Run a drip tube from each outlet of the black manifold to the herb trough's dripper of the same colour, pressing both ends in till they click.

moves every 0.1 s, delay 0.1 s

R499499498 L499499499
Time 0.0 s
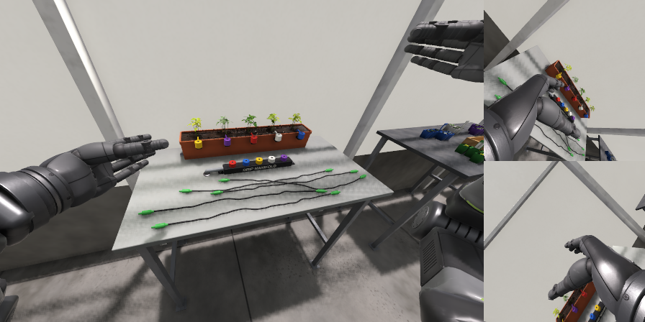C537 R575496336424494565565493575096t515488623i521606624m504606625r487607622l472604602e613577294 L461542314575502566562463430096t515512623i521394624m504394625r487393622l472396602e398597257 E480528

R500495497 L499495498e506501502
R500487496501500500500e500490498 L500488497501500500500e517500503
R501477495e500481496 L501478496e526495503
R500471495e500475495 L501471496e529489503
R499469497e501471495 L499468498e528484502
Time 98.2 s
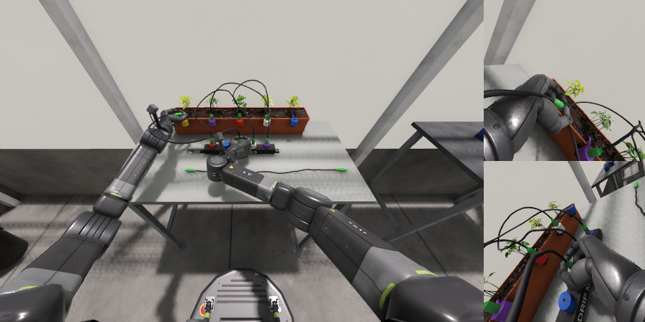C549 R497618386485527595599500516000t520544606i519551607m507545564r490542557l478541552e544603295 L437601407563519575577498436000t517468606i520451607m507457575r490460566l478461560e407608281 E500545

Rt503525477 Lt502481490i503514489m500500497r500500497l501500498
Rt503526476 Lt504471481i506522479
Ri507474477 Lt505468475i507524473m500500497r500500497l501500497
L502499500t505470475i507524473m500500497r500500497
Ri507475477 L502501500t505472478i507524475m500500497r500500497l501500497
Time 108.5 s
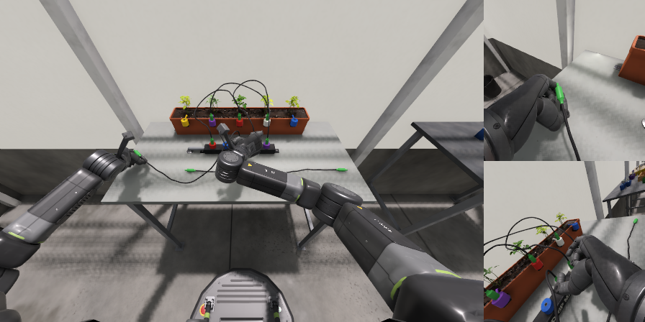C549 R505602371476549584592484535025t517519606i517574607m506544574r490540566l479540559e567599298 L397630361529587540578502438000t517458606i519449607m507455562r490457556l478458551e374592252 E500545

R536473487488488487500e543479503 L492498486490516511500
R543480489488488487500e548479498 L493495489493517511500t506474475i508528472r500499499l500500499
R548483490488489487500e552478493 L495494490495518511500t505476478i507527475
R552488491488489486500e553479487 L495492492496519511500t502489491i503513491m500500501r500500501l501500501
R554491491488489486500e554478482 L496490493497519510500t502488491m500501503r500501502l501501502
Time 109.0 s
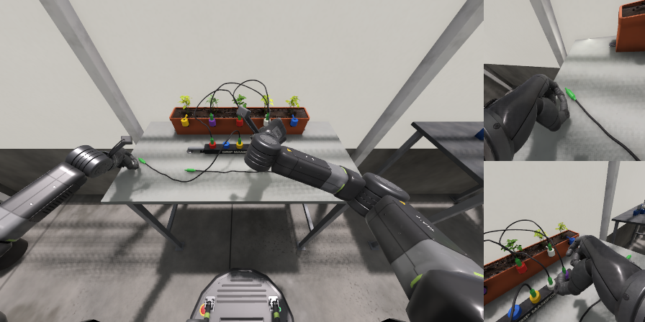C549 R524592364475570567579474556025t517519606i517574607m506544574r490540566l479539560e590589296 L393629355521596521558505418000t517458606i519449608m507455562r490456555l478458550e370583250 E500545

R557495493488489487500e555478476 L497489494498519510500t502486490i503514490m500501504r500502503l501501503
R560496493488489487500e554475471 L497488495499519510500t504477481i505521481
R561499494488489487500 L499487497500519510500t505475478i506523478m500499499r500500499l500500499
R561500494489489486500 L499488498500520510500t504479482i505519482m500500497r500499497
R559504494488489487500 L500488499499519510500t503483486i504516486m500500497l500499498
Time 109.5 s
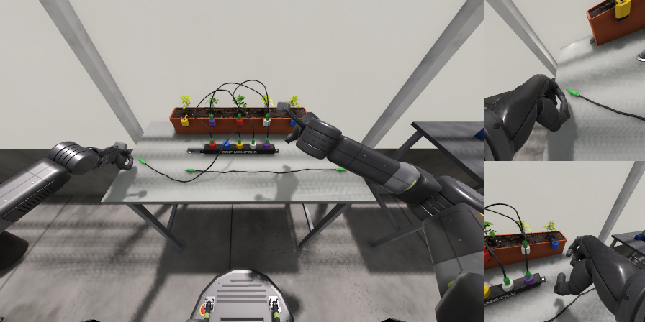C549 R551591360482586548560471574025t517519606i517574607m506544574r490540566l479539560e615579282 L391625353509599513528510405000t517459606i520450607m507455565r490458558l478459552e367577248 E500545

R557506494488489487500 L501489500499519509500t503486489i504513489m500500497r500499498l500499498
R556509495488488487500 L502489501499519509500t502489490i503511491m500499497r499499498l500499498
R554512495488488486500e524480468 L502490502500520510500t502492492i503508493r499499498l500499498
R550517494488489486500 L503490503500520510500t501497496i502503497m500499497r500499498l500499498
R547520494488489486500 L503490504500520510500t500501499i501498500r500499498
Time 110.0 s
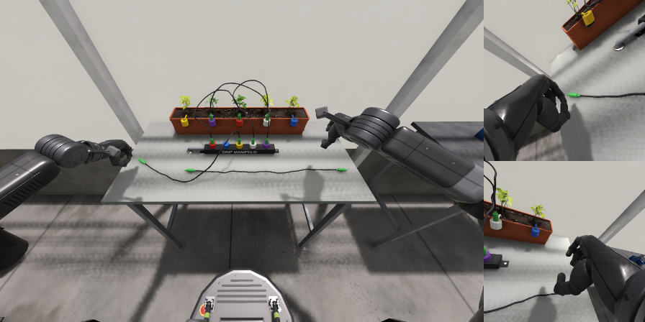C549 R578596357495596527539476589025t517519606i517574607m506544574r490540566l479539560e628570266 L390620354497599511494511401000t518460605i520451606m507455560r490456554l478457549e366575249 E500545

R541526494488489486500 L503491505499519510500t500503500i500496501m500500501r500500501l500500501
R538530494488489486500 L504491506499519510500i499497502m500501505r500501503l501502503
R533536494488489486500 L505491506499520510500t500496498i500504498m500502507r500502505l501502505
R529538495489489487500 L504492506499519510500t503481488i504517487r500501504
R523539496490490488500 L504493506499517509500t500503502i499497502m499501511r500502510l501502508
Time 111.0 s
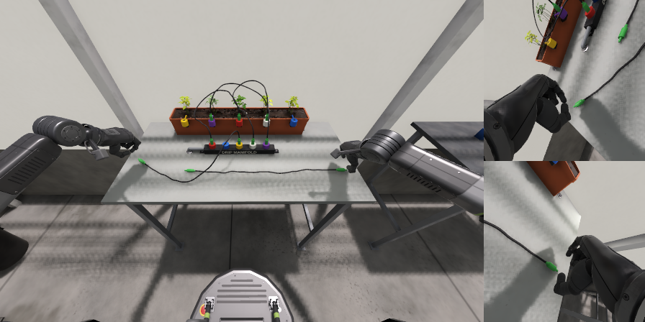C549 R603626352528596499504500600025t517519606i517574607m506544574r490540566l479539560e629572261 L393614359478596516444501417000t517462606i519446608m506457574r490460566l479461560e370576258 E500545

hold
R500499499 Li500499499
Lt502487491i503512490m500500498r500500498l500500498
Lt504476480i505522479m500500497r500500497
Lt506474477i507523478m500500497r500500497l501500497
R500500499 Lt504478481i505520483m500500497r500500497l501499497
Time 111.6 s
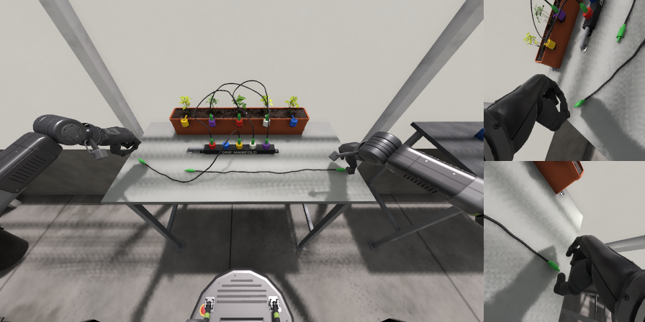C549 R603626353528596499504500600025t517519606i517574607m506544574r490540566l479539560e629572261 L393614359478596516443500418000t518457605i519447606m506457571r490460563l479461557e370576258 E500545

L499499499t504482485i505516487m500500497r500500497
Lt503486489i504513490m500500497r500500497l500500498
Lt502491492i503509493m500500497r500500497l500500498
Lt501495495i502505497m500500497l500500498
Lt500500498i501500500m500500497r500499497l500499498
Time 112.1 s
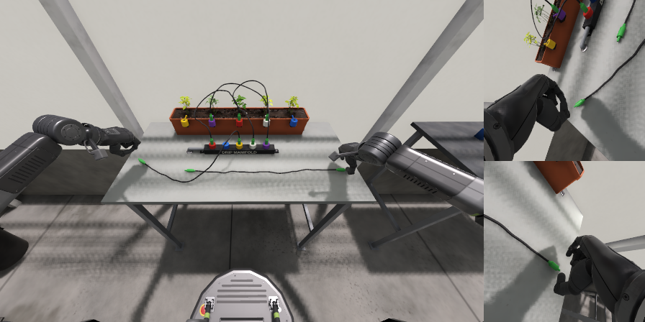C549 R603627352528596499504500600025t517519606i517574607m506544574r490540566l479539560e629572261 L393614359478596516443500418000t518458604i520448605m506456567r490460559l479460553e370576258 E500545

L500501500t500502499i500497501m500500499r500500499l500500499
L500504502t499510503i499489503m500500503r500500502l500500502
L500508503t499518502i498478503m500500506r500501504l500501504
L500511505t499520501i497478501m500500507
L500513506t499515501i497486500m500500505r500500502
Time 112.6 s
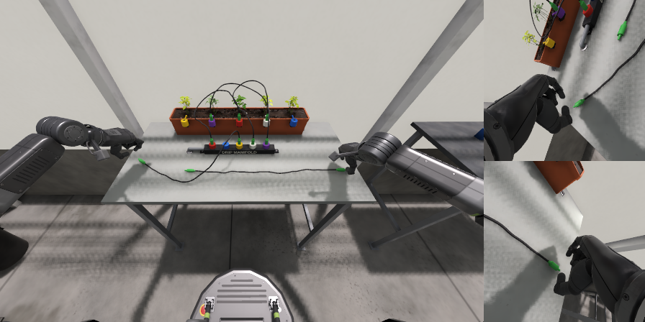C549 R603627352528596499504500600025t517519606i517574607m506544574r490540566l479539560e629572261 L392617360478596516443500418019t517475606i518427608m506457571r490460562l478461556e370578259 E500545

L500514506500500501500i498496499m500500503r500500502l500500502
L500514506t499502501r500500502
L500514506i500501500r500500502
L499512506i500501500r500500502l501500502
L499511505i500502500
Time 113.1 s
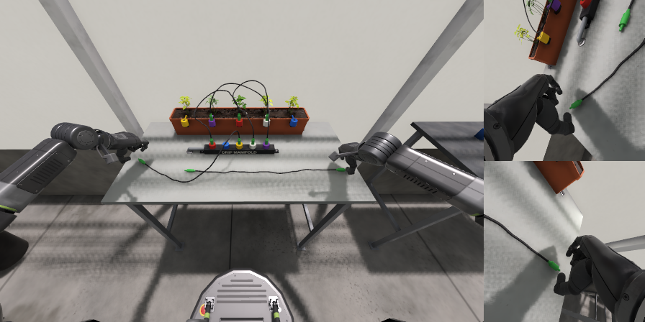C549 R603627352528596499504500600025t517519606i517574607m506544574r490540566l479539560e629572261 L392624364477596515443499418027t516482607i516423608m506457574r490460565l479461559e373581262 E500545

L500508504r500500502
L500506502t501499500
L500503501
L500501500i500501500
hold
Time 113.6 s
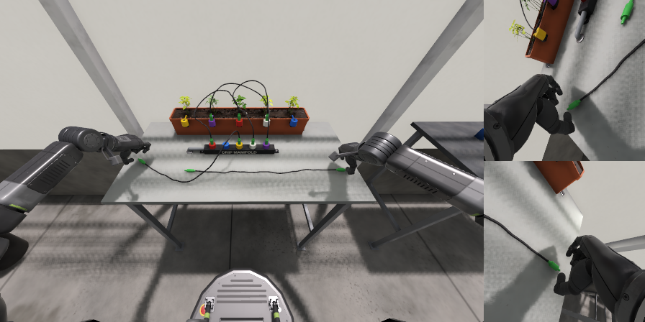C549 R603627352528596499504500600025t517519606i517574607m506544574r490540566l479539560e629572261 L392627365477596515443500418026t517481607i516425608m506457574r490460566l479461560e374583263 E500545

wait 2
L500507499502500502500t500496500i500505500
L501515499503499504500
L501520498504499505500i501505500
L501518499504499504500t500498500i501505500
L500515499503499503500i500505500
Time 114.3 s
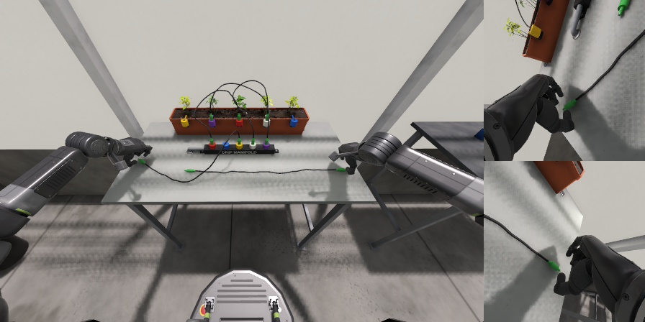C549 R603627352528596499504500600025t517519606i517574607m506544574r490540566l479539560e629572261 L392633365472594519444500417018t517477607i517431608m506457574r490460566l479461560e374585261 E500545

L500511499t500497500i500505500
L500506499t501496500i501505500
Lt501496500i501505500
Lt501496499i501505500
Lt500496499i500505500
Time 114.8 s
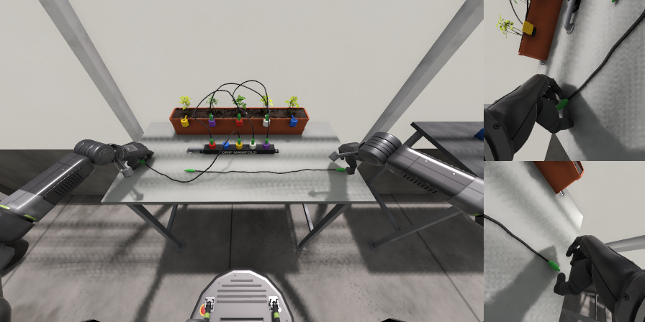C549 R603627353528596499504500600025t517519606i517574607m506544574r490540566l479539560e629572261 L392637365470593521445501417009t518472607i518439608m506457574r490460566l479461560e374586261 E500545

Lt500497500i500505500
Lt500497500i500504500
Lt500499500i500500501
Lt501488494i502511494m500500498r500499498l500500499
Lt503476485i505522484m500500497r500500497l500500497
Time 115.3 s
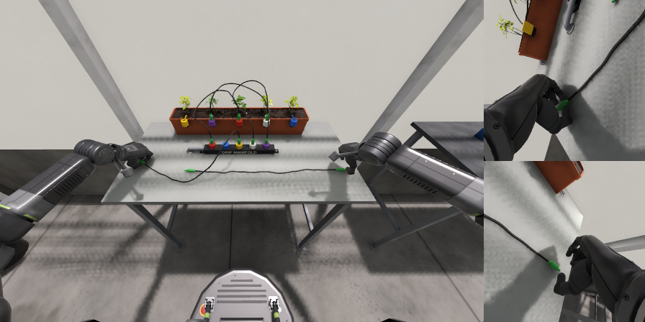C549 R603627353528596499504500600025t517519606i517574607m506544574r490540566l479539560e629572261 L392636365470593520445501417004t517468606i518443608m506457574r490460566l479461560e374586261 E500545

Lt505469476i507528474m500500497
Lt504473482i506525478m500500497r500500497l501500497
Lt505472480i507527475m500500497r500500497
Lt504476484i506526479m500500497l501499498
Lt504473481i507528475m500500497r499500497l500500498
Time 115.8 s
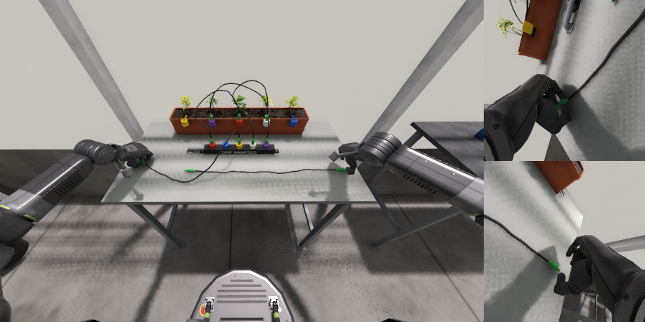C549 R603627353528596499504500600025t517519606i517574607m506544574r490540566l479539560e629572261 L392637365470593520445501417000t518464604i519443607m506457569r491460561l479461555e374586261 E500545

Lt504475482i507528476m500500497l500500498
L500496500500500499500t504478486i506526480m500500497r500499497l500500498
L499486500500498497500t503482489i505523483m500500497r500499497l500499498
L498473501501496493500t502485492i504520486m500500497l500499498
L498459501502494488500t502489494i504517489r500499498l500499498
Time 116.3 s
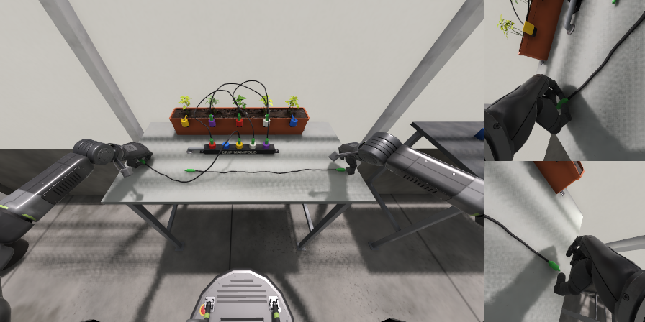C549 R603627352528596499504500600025t517519606i517574607m506544574r490540566l479539560e629572261 L392634365472594520446502416000t518464604i519442607m506457564r490459557l479460552e373585260 E500545

L498450501502492485500t501490495i503516490m500499498
L496444503503490483500m500498499r500499499l500499499
L496443504503490482500
L496444505503490482500r499498500e495485501
L496444506503490482500
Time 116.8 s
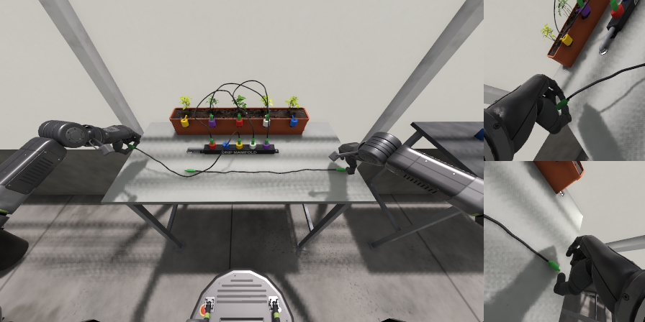C549 R603627353528596499504500600025t517519606i517574607m506544574r490540566l479539560e629572261 L391610367495597522461518410001t517465605i519443607m506455562r490458556l478458550e371578260 E500545

L496446506502490482500
L496447507502490481500
L497448508503490481500
L498450510503490482500
L500453513503490482500
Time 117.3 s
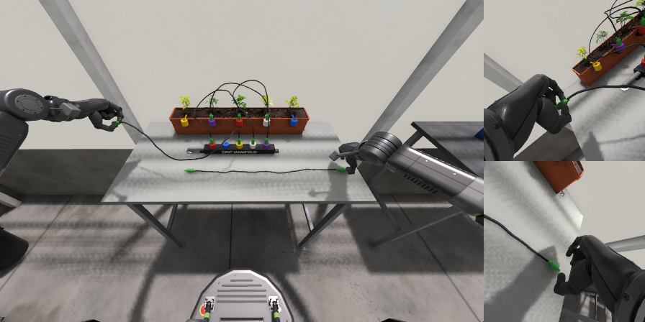C549 R603626352528596499504500600025t517519606i517574607m506544574r490540566l479539560e629572261 L391583371522594527486531406001t517465605i519443607m506455562r490457556l478458550e371574263 E500545

L502456517503491482500
R500499500 L505459520503490482500
L507463524503490482500
L509467528503490482500
L512472532503490482500
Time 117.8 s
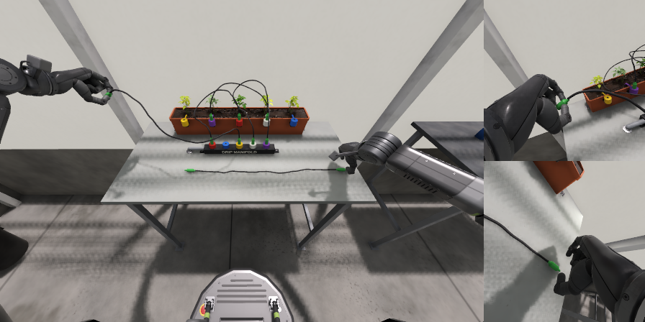C549 R603626353528596499504500600025t517519606i517574607m506544574r490540566l479539560e629572261 L393565380542584535509535407001t517465605i519443607m506455562r490457556l478458550e376572274 E500545

L515476534503490482500
L519482534503490482500t503486493i504518487m500500501
L522488531503490482500t503482490i505521484e517501519
L526494527503489482500t504479487i506523481
L529501523503489482500t503478486i506523480
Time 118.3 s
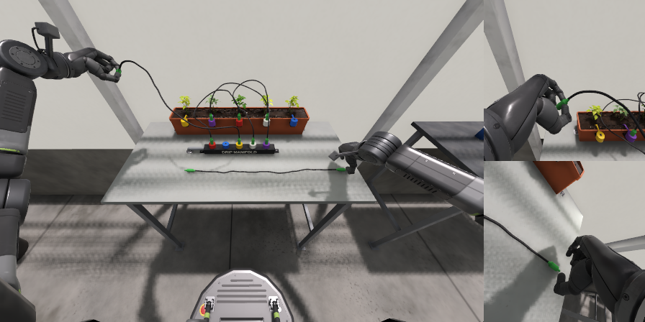C549 R603627352528596499504500600025t517519606i517574607m506544574r490540566l479539560e629572260 L402556397558567546534532412001t518465605i519443607m506455563r490457556l478458550e385571285 E500545

L533509518503490482500t502482490i505520484m500500499r500499499l500499500
L537516514503490482500t502486493i504517487m500500498r500499498l500499499
R500499499 L540521509503490482500t501489495i503515489m500500499r500500499
L541526506503490481500l501500500
L539530503503490481500
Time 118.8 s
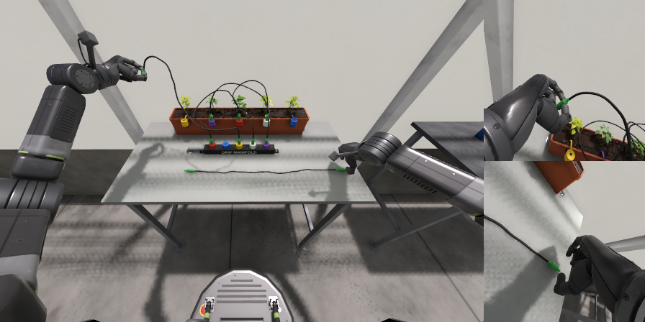C549 R603627352528596499504500600025t517519606i517574607m506544574r490540566l479539560e629572260 L419562405566546560556523420001t518465605i519443607m506455561r490456555l478457549e392584287 E500545

L534535501503490481500
L528541499503490482500
L520550496503490483500
L513554495502492485500
L507550496502494489500t503485492i503518486m500500501r500500501l500501501e527536485
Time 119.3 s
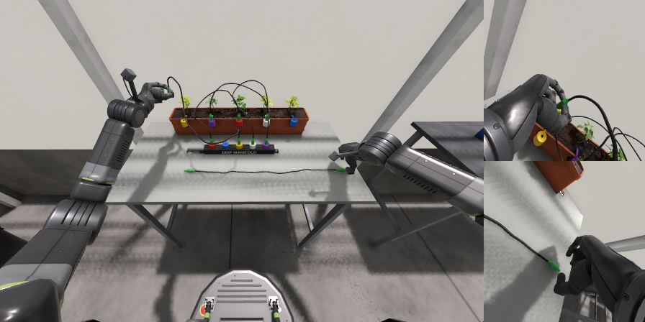C549 R603627352528596499504500600025t517519606i517574607m506544574r490540566l479539560e629572260 L433581405566524572573506432002t517465605i520443607m506455562r490457555l478458550e407606282 E500545

L504541499501496493500t502488494i502516488e520524489
L503532500501497496500t502489495i502515489e515516493
L501521500500498497500i503515489e511510496
L500510499
hold
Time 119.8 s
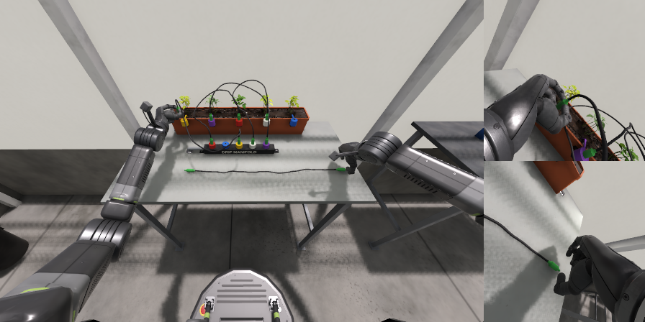C549 R603626352528596499504500600025t517519606i517574607m506544574r490540566l479539560e629572260 L435597405563516576577500436002t518466605i519443607m506455562r490457556l478458551e413614279 E500545

hold
hold
hold
hold
hold
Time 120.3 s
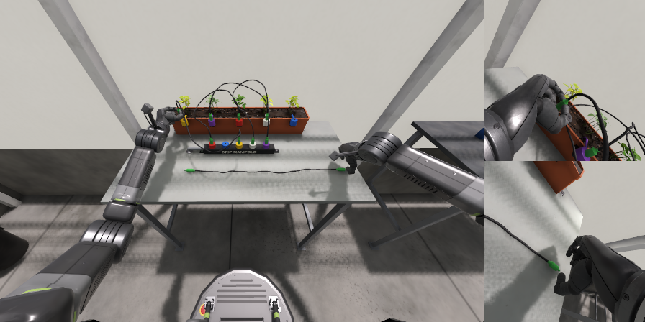C549 R603626352528596499504500600025t517519606i517574607m506544574r490540566l479539560e629572260 L435598405563516576577500436002t518466606i519443607m506455562r490457556l478458551e414614279 E500545

hold
L499490500498500503500
L499480501494500505500
L500468502490500508500t503486493i504516488
L501463503487500511500t502488494i503515489
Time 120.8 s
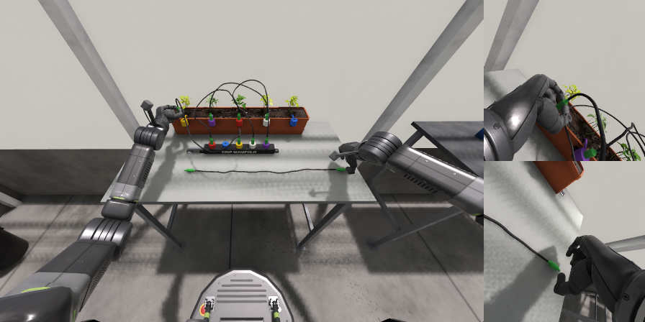C549 R603626352528596499504500600025t517519606i517574607m506544574r490540566l479539560e629572260 L435593406562522575577500436002t518466606i519443607m506455562r490457556l478458551e411610282 E500545

L502461503485500513500
L502462504485500513500t502485492i504518486
L502464504485500512500t502488495i503515489r500500499e498457529
L502465505485500512500
L501466505484500513500
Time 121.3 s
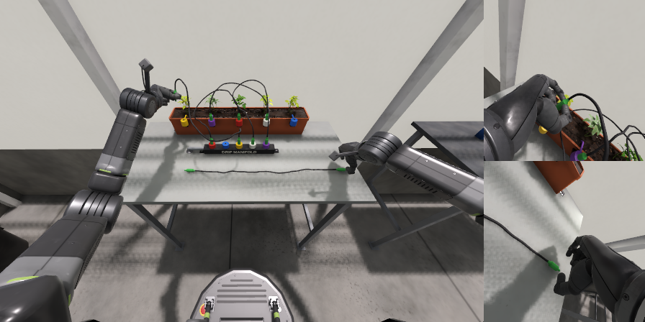C549 R603627352528596499504500600025t517519606i517574607m506544574r490540566l479539560e629572260 L436578408555551566577500436002t518466606i519443607m506455562r490457556l478458551e409591295 E500545

L502467505484500513500t502488494
L503468505485500512500
L503468505485500512500t501488494
L502473505487500511500
L501479503490500508500
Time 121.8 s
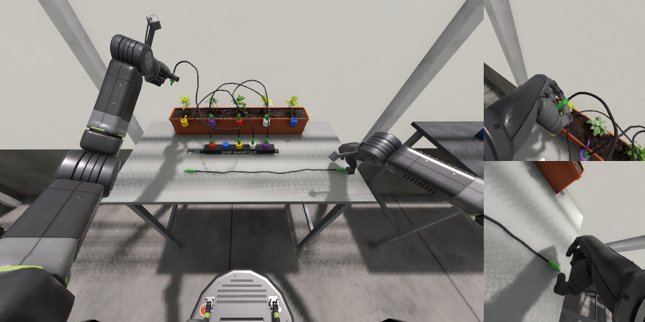C549 R603627352528596499504500600025t517519606i517574607m506544574r490540566l479539560e629572260 L437564410542576550577500436002t519466606i519444607m506455562r490457556l478458551e417569306 E500545

L500494500498500502500
L498507497505500497500
L495521494511500492500
L495527493514500489500
L495530492515500487500e479548477
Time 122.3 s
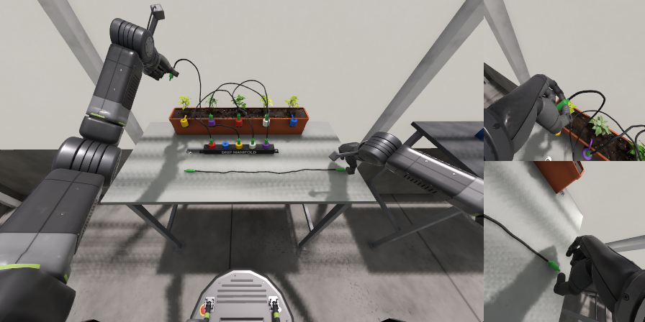C549 R603627352528596499504500600025t517519606i517574607m506544574r490540566l479539560e629572260 L436567409544572554577501436002t519466606i519444607m506455562r490457556l478458551e414576304 E500545

L496530492515500487500
L497531492515500487500
L497531493515500487500
L497533493516500487500
L496534493516500487500
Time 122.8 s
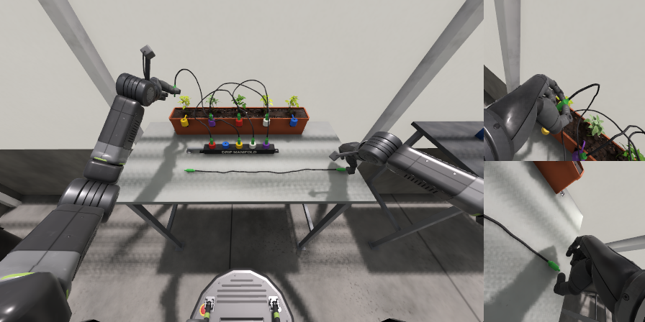C549 R603626352528596499504500600025t517519606i517574607m506544574r490540566l479539560e629572260 L436581407557546568577500436002t519466606i519444607m506455562r490457556l478458551e409597291 E500545

L497536494516501487500
L498535495515501488500
L498533495512500490500
L499526496509500492500
L499515498506500495500t500488494
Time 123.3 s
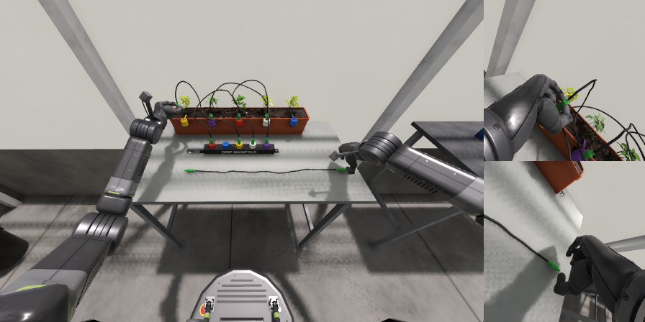C549 R603626352528596499504500600025t517519606i517574607m506544574r490540566l479539560e629572260 L435595405563521575577500436002t519466606i519444607m506455562r490457556l478458551e412612280 E500545

L500506499
L499500499
hold
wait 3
L499498500
hold
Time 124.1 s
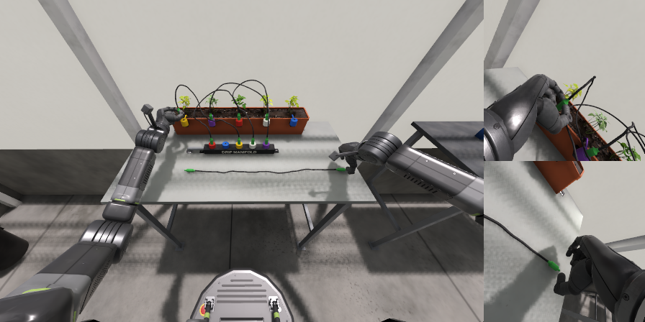C549 R603627352528596499504500600025t517519606i517574607m506544574r490540566l479539560e629572260 L435598405564516575576500436002t518466606i519443607m506455562r490457556l478458551e413614279 E500545

hold
hold
L500502501499500501500
L502505503498499501500e501497504
L502508504498499501500e502497504
L502509502e502500502
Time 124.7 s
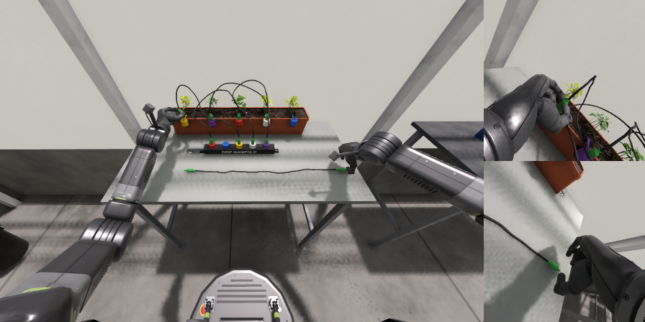C549 R603627352528596499504500600025t517519606i517574607m506544574r490540566l479539560e629572261 L436599407563518576577500436002t518466606i519443607m506455562r490457556l478458551e414613280 E500545

L500508500499500501500e502502500
L500507499
L500507499
L500509499
L500510499
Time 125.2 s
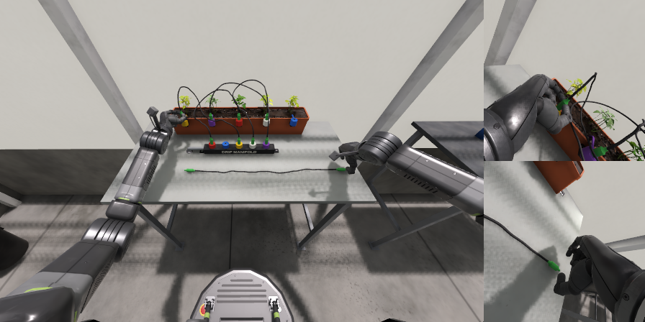C549 R603626352528596499504500600025t517519606i517574607m506544574r490540566l479539560e629572260 L436603407563519576577500436002t518466606i519443607m506455562r490457556l478458551e415614279 E500545

L501512498t500484491i504518486
L501514498t501481489i505520484
L501514499t502478486i506523480
L500512499t502475484i506525477
Lt503473482i507527474
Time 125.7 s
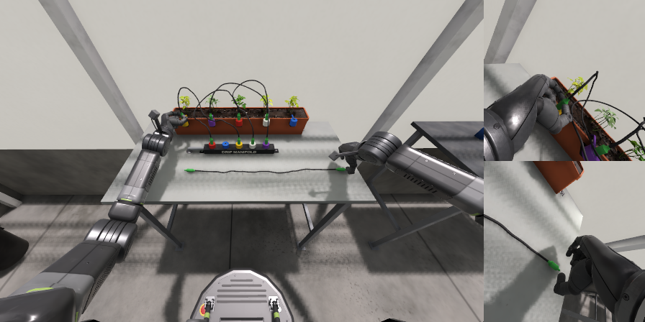C549 R603626353528596499504500600025t517519606i517574607m506544574r490540566l479539560e629572261 L436605407563518576577501436001t519465604i519443607m506455562r490457556l478458551e415614280 E500545

Lt503473482i507528473
hold
hold
hold
L499506499t500486493i503518489
L499502499t500501500i500501500
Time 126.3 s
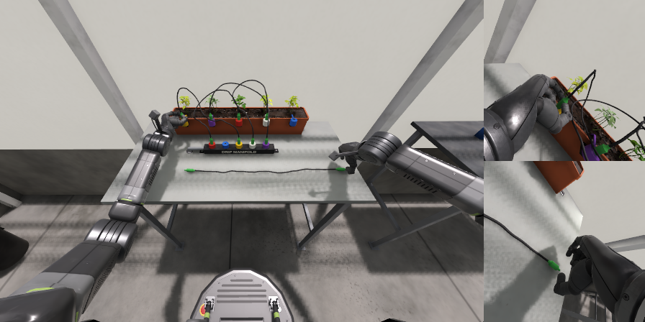C549 R603626353528596499504500600025t517519606i517574607m506544574r490540566l479539560e629572261 L436605407563519576577501436001t519464604i519442607m506455562r490457556l478458551e415614280 E500545

L499500499t500501500i500499500
L499499499t500501500i500499500
L499494500t500502500i500499499
L499490500t500502500i500499499
L500487500t500502499
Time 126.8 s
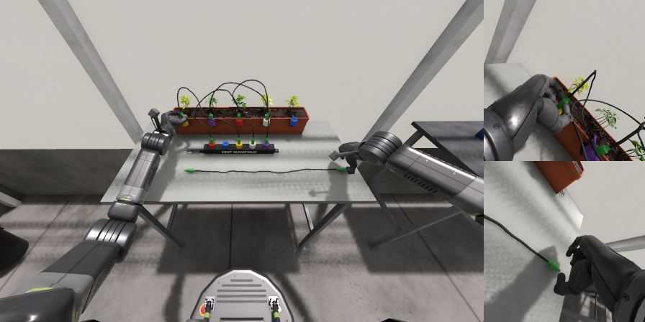C549 R603626352528596499504500600025t517519606i517574607m506544574r490540566l479539560e629572260 L436603407563520575577500436005t520467605i519439607m506455562r490457556l478458551e415614280 E500545

L500490499
L500494499t499501500i499499500m500501503r500502502l500501502
L499497499t499501502i499499501m500502507r500501504l500501503
L499498499t498501502i499499501m500502507r500503504l501502506
Lm500501507r500501506l501500504
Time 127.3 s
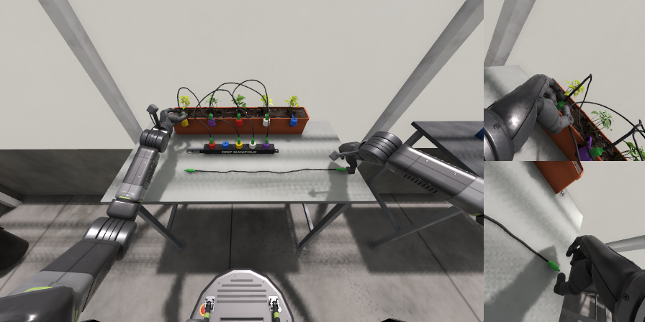C549 R603626352528596499504500600025t517519606i517574607m506544574r490540566l479539560e629572260 L436601407563520575577500436006t518469605i518438607m506457569r490459559l478460554e415613280 E500545

Lm500500505r500501503l501500502
Lt500496500i501505500m500499504r500500505l501501504
hold
Lt500496500i501505500
Li500505500
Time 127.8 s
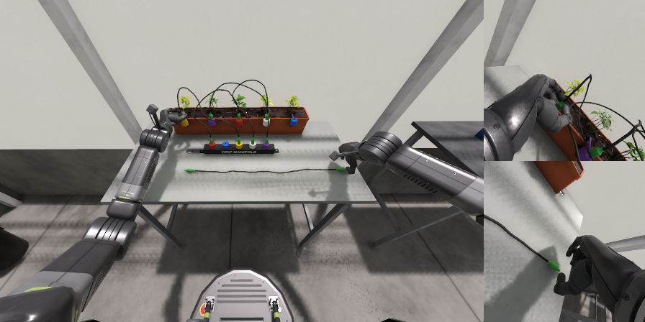C549 R603626352528596499504500600025t517519606i517574607m506544574r490540566l479539560e629572260 L436601407563520575577500436001t518465606i519442608m506456574r490460566l479461560e415613280 E500545

Lt500498500i500505500
Lt500498500i500505500
Lt500499499i500503498
Lt501492495i502509494m500500498r500500498l500499498
L499500499t502485491i503515490m500500497r500500497l501500497
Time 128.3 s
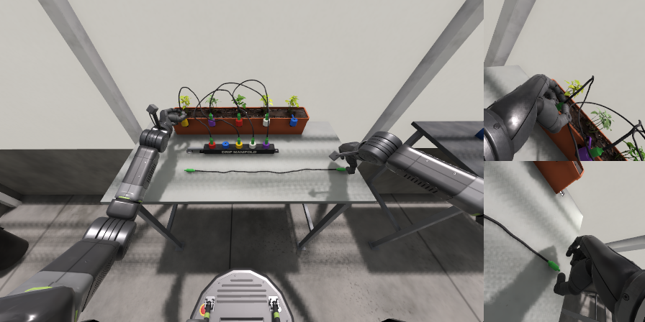C549 R603626352528596499504500600025t517519606i517574607m506544574r490540566l479539560e629572260 L436601407563520575577500436000t518463605i519447607m506456573r490460565l479461559e415613280 E500545

Lt502484491i504516490m500500497r500500497l501500497
Li503515490m500500497r500500497l501500497
Lm500500497r500500497
Lm500500497r500500497l500500498
Lm500500497r500500497l500500498
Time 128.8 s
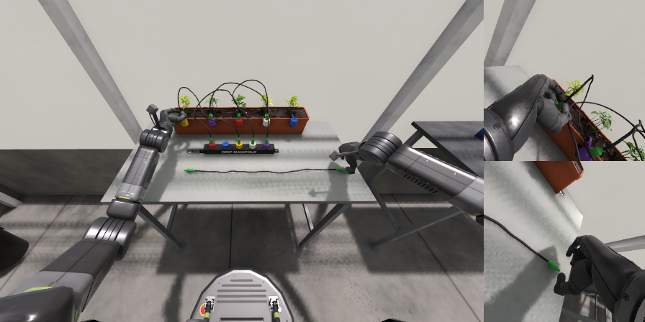C549 R603626352528596499504500600025t517519606i517574607m506544574r490540566l479539560e629572260 L436601407563520575577500436000t518463605i519447607m507456568r490460560l479461555e415613280 E500545

Lm500500497l500500498
L499499499m500500497r500499498l500499498
Lm500500497r500499498
L499500499m500500497l500499499
L499504499m500499498r499499499l500499499
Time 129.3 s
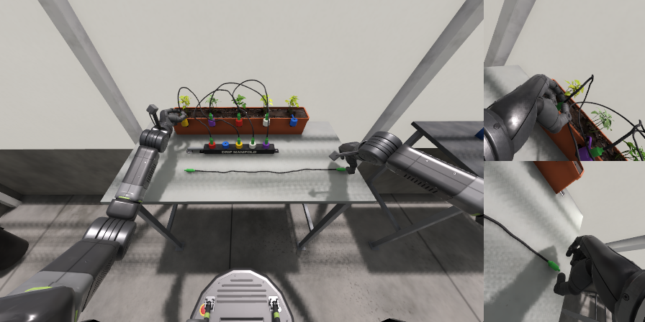C549 R603626352528596499504500600025t517519606i517574607m506544574r490540566l479539560e629572260 L436601407563520575577500436000t518463605i519447607m507456564r490459557l479460552e415613280 E500545

L499508499
L499512499r500499499l500499499
L499516500r500498499
L498518500
L498519501
